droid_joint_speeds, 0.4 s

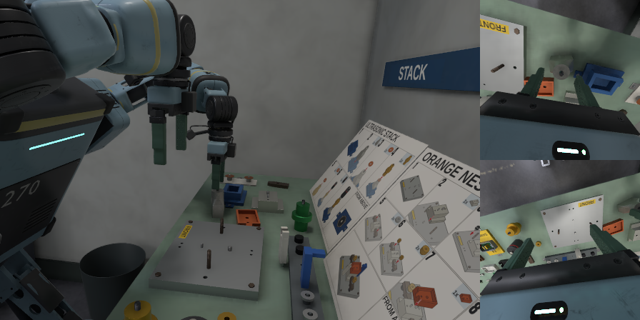R joints 147 19 -87 98 -63 98 -98, 430 -35 251, 0 0 -100, 0 100 0, 110. L joints -20 138 48 112 114 -69 54, 474 237 103, -1 -1 -100, 0 100 -1, 60. Torso joints 370. Base. Camera 627 -606 393, -11 96 -25, 99 12 5

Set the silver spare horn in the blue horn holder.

[0.00, 0.00, 0.00, 0.00, 0.00, 0.00, 0.00, 0.00, -0.10, 0.00, -0.08, 0.03, -0.12, 0.14, 0.04, 0.46, 0.000, 0.000, 0.000, 0.000]
